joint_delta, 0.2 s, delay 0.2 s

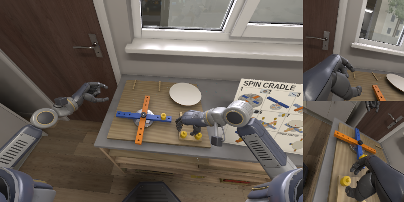R joints 78 48 -85 122 70 -80 -23, 364 -159 92, 0 0 -100, 50 87 0, 40, tips 14 19 124, 23 74 125, 7 74 125, -10 40 66, -22 39 59. L joints 93 61 -97 111 100 -20 12, 501 217 199, 36 -77 -53, -92 -19 -36, 27, tips 15 -18 124, 15 -76 126, 6 -44 74, -10 -40 66, -22 -40 59. Torso joints 607. Base. Head 0 50. Camera 110 1 604, 65 0 -76, 0 -100 0

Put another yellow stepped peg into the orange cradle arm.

R538462435476457532457499t500500500i500500500r500500499l500500500 L500500500500500500500501t500500500i500499500m500500500r500500500l500500500 B500500500
